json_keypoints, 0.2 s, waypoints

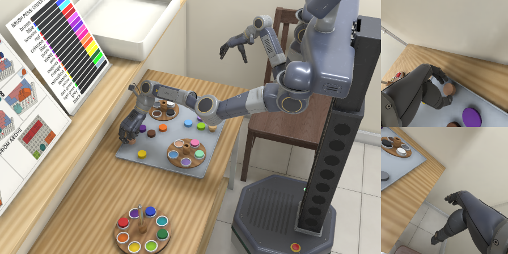R 402 -342 118, 0 0 -100, 100 0 0, 96, tips 15 -12 123, 21 106 124, 4 106 125, -13 107 122, -28 104 102. L 700 222 34, 0 0 -100, -50 -87 0, 38, tips 15 -20 124, 24 -73 125, 6 -73 125, -10 -40 66, -21 -39 60. Base. Camera 63 1384 1357, 22 -68 -70, -95 -31 0
{"right": {"points": [402.0, -342.3, 237.9, 343.9, -342.1, 118.0, 459.9, -342.0, 117.9], "thumb": [15.0, -12.0, 123.1], "index": [21.1, 105.6, 124.2], "middle": [4.0, 106.3, 125.3], "ring": [-12.5, 106.7, 121.6], "little": [-28.1, 104.4, 102.2]}, "left": {"points": [700.4, 221.8, 153.6, 685.7, 197.0, 33.6, 714.3, 247.1, 33.6], "thumb": [14.8, -20.1, 124.1], "index": [24.0, -72.7, 125.1], "middle": [6.5, -73.1, 125.3], "ring": [-9.8, -40.3, 65.7], "little": [-21.3, -38.6, 59.9]}, "base": [0.0, 0.0, 0.000]}

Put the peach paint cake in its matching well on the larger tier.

{"right": {"points": [402.1, -342.4, 237.9, 344.0, -342.1, 118.0, 460.0, -342.0, 117.9]}, "left": {"points": [699.7, 222.6, 145.6, 687.4, 199.9, 25.6, 713.4, 244.5, 25.6], "thumb": [14.8, -22.1, 124.1], "index": [23.0, -72.7, 125.1], "middle": [6.5, -72.1, 125.3], "ring": [-9.8, -40.3, 65.8], "little": [-20.7, -38.8, 59.1]}}
